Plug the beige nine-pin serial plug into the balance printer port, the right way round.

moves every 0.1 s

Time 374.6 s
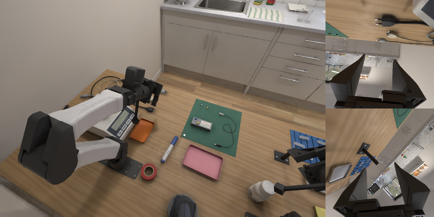C550 R616632303530554579447441561075 L487633380538554575413493549075

R500500500500500500497 L500500500500500500497
R491492506501497498500 L499499504496498499500
R477480515503493494497 L498497510489494498497
R465471524505490491500 L497495514483491497500
R460468528505489491500 L496494515482490496500
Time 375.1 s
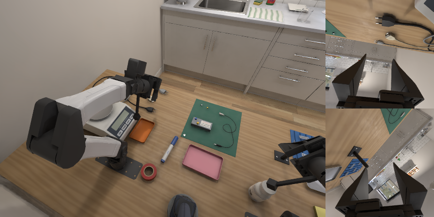C550 R607626309525550583436444553069 L486633384534565568410502543069

R456469531505488490500 L496496514482489496500
R455475532505487490495 L495499513482488496494
R453483533505486489500 L495501513482488497500
R451486534505486489497 L494502513482488497500
R450487534505486489500 L495503513482488497500
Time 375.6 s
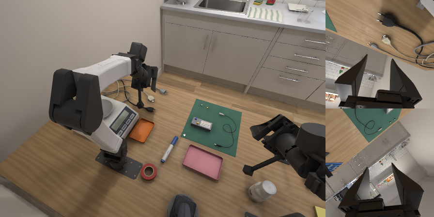C550 R584618324513541590417454532061 L484633390526581553404517521063

R450488533505485489497 L495504513483488496495
R450492531504485489500 L496505512483488497500
R449491530505485489497 L496507512483487497497
R448493531505486489500 L496508512483487497500
R446497532505485489497 L495509512483486498497
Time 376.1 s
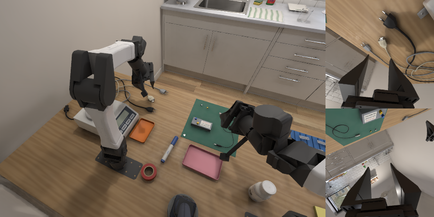C550 R559615338497534594405470508052 L482636396521592534403524496052

R445503531504485489500 L495509513483486498500
R445508530504485489497 L496511513483486498497
R447511529504485490500 L496512512483486498500
R450514529504485491500 L496513512484486499497
R454514527504487491500 L496514512484486499500
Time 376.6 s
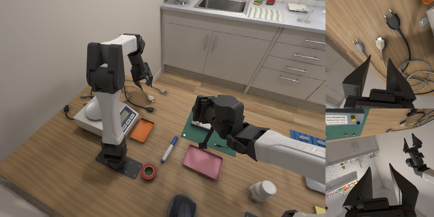C550 R535621352480530593402487483049 L480641402517598513408520468046

R459513523504489492500 L497516512484485499497
R470509516503492495500 L497517511483485499500
R483504509501495498497 L497517512483485499497
L496518512484486499500
R494499501 L496518510485487500500
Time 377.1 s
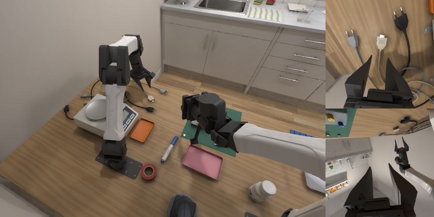C550 R526624357474529592404493475046 L478648407518598491418510443040

L497515508489490500500
L498509505493493500500
L499504502
L500502501498499499497
hold
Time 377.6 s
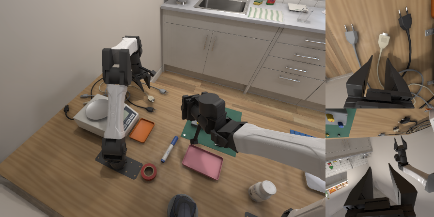C550 R526624357474529592404493474046 L478650409518597485422505437037

hold
hold
hold
L502513495499501499494
L505523490499503498488
L505525488
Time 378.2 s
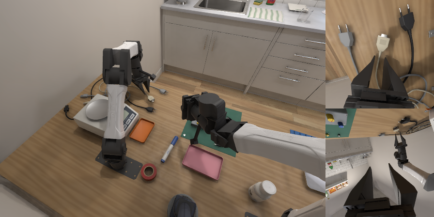C550 R526624357474529592404493474046 L478657407519597483421504438025

L506515492
L506503497
hold
hold
L504499499500500499500
hold
L504499499500500499475
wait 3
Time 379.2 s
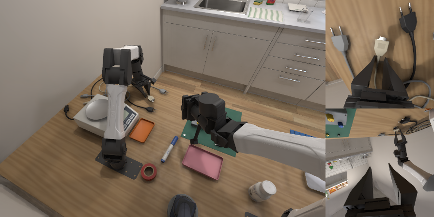C550 R526624357474529592404493474046 L479660406519597483421505439025

hold
hold
hold
hold
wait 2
R485503508501496497500 L503491500501500499500
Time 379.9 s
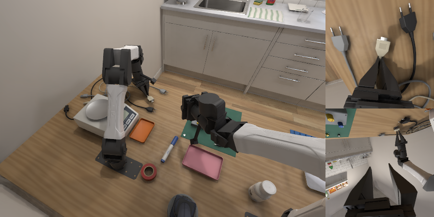C550 R526624357473529592404494474046 L479660406519597483421505439006

R473505515502492494500 L501483500502500498500
R462508521503489491500 L500473499503500497500
R457509523503487490500 L499465499504501497500
R453508525503486490500 L495461496506500495500
R453508525503486490500 L492462493507500493500
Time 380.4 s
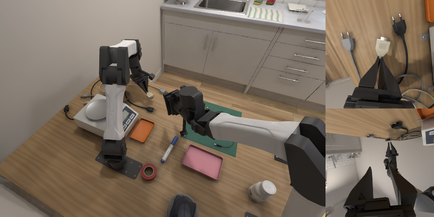C550 R508627368461529587410509457046 L478649404523596486421510440006

R454510524502486490500 L491466491507499492500
R457512522502487490500 L492472491506500492500
R461512519501489490500 L494477490506500493500
R466512517501490491500 L495480491506500493500
R472511514500491493500 L495481492506500494500
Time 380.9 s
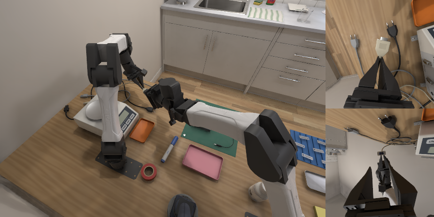C550 R490629378450532581422523442046 L475639400533594495423524441006

R479511510500493495500 L496483494505500495500
R486509505500496496500 L497488496
R492508502 L499493498502500498500
hold
hold
hold
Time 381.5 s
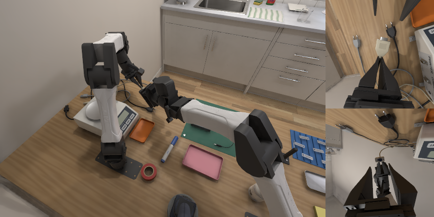C550 R486630380448533579425526439046 L474636399536593497424528442006

R494507506497501500500
R491509513496502502500
R488510516496503503500
R489511516496503502500
R490511517
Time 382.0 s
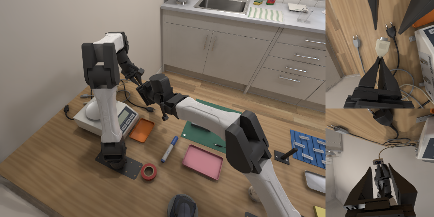C550 R482632385449534579422521441046 L474636399536593497424528442006

R490512517498501500500
R493513515
R495513512
R498511507
hold
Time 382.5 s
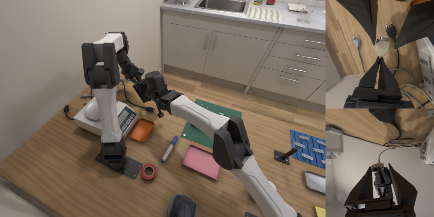C550 R478634391449534579422521441046 L474636399536593497424528442006

hold
hold
R502507502498500500460
R502507502498500500460
R501507502499500500462 L500495500
R499508500
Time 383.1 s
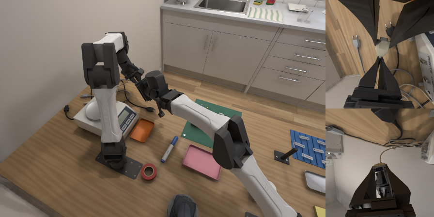C550 R478634391449535579422520441030 L473636398536593497424527442006

hold
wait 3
L500495500502500499525
hold
hold
hold
